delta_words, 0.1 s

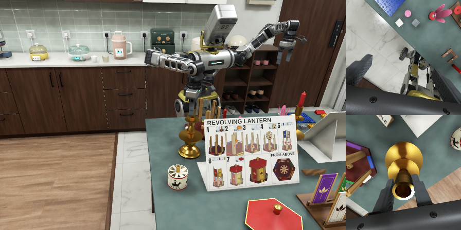R 108 505 999, 1 100 1, -34 1 -94, 32. L 700 373 1469, 0 100 0, -77 0 -64, 110. Base. Camera 746, 1 47 88, 100 -3 0

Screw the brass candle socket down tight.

R cw 12 close 32 L right 0 B500500500
